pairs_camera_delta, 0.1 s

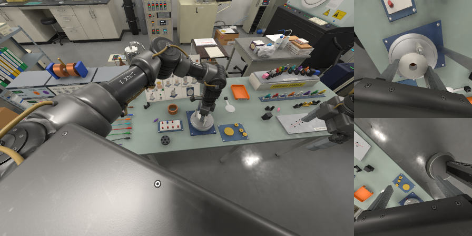R 460 49 409, 0 56 83, -41 75 -51, 110. L 165 -15 733, 0 57 82, 41 -75 52, 70. Base. Camera 1547, 0 -57 -82

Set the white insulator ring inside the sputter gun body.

R: position x=+0 y=+0 z=+0 | L: position x=-1 y=+3 z=+4 rotation rx=-0.1 ry=+0.0 rz=+0.1 grip=-10 | base forward=+0 left=+0 turn_left=+0.0
